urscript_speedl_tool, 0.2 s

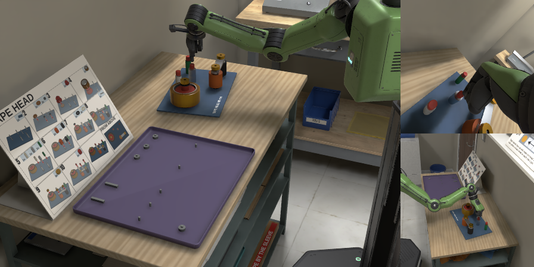R -41 813 1786, 1 100 0, -3 0 100, 0, tips 21 44 80, 17 47 124, 6 44 74, -10 40 66. Base. Camera 918, -1 54 84, 100 2 0

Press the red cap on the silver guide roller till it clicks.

speedl(in_tool([0.001, 0.001, 0.031, 0.00, 0.00, 0.00]), a=5)
rq_move(255)
set_thumb([0.000, 0.000, 0.000])
set_index([0.000, 0.000, 0.000])
set_middle([0.000, 0.000, 0.000])
set_ring([0.000, 0.000, 0.000])
set_base([0.000, 0.000, 0.00])
